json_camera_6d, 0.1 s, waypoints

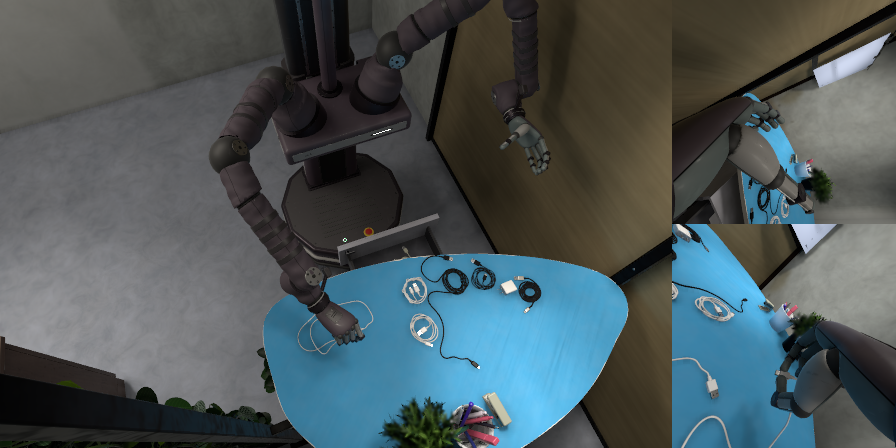R 38 326 1233, 21 72 66, 80 26 -54, 0, tips 16 30 121, 17 50 123, 7 38 66, -9 36 58, -23 36 51. L 550 -197 1267, -41 79 -46, -88 -47 -1, 114, tips 15 24 137, 21 -109 141, 4 -109 141, -13 -110 136, -28 -111 118. Camera 2103, -6 -45 -89
{"right": {"position": [0.038, 0.326, 1.233], "rotation": [0.563, -0.640, 0.523, 0.800, 0.262, -0.540], "gripper": 0.000, "thumb": [0.016, 0.030, 0.121], "index": [0.017, 0.050, 0.123], "middle": [0.007, 0.038, 0.066], "ring": [-0.009, 0.036, 0.058], "little": [-0.023, 0.036, 0.051]}, "left": {"position": [0.550, -0.197, 1.267], "rotation": [0.220, -0.404, -0.888, -0.883, -0.469, -0.006], "gripper": 0.114, "thumb": [0.015, 0.024, 0.137], "index": [0.021, -0.109, 0.141], "middle": [0.004, -0.109, 0.141], "ring": [-0.013, -0.110, 0.136], "little": [-0.028, -0.111, 0.118]}}

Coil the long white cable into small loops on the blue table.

{"right": {"position": [0.041, 0.301, 1.264], "rotation": [0.207, -0.689, 0.695, 0.962, 0.015, -0.271], "gripper": 0.000, "thumb": [0.017, 0.041, 0.116], "index": [0.019, 0.038, 0.115], "middle": [0.007, 0.038, 0.066], "ring": [-0.009, 0.036, 0.057], "little": [-0.023, 0.036, 0.051]}, "left": {"position": [0.550, -0.197, 1.268], "rotation": [0.219, -0.404, -0.888, -0.883, -0.469, -0.005], "gripper": 0.114, "thumb": [0.015, 0.024, 0.137], "index": [0.021, -0.109, 0.141], "middle": [0.004, -0.109, 0.141], "ring": [-0.013, -0.110, 0.136], "little": [-0.028, -0.111, 0.118]}}
